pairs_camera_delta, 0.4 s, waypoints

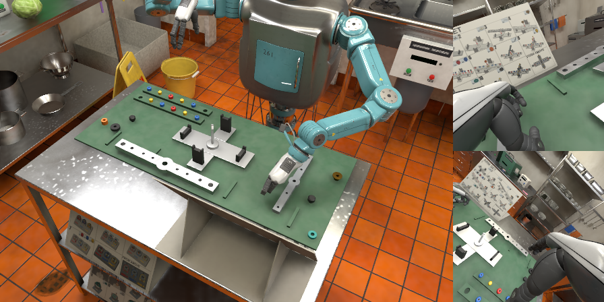R -132 -383 1322, -1 72 70, -49 60 -63, 96, tips 15 -12 123, 21 106 124, 4 106 125. L 131 111 1250, -33 54 78, 49 -60 63, 30, tips 16 -15 107, 16 -78 108, 6 -43 75. Base. Camera 978, 1 -72 -70

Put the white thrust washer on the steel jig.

L: position x=+8 y=-14 z=+5 grip=+1 thumb thumb_x=+0 thumb_y=+0 thumb_z=+0 index index_x=+0 index_y=+0 index_z=+0 middle middle_x=+0 middle_y=-1 middle_z=+0
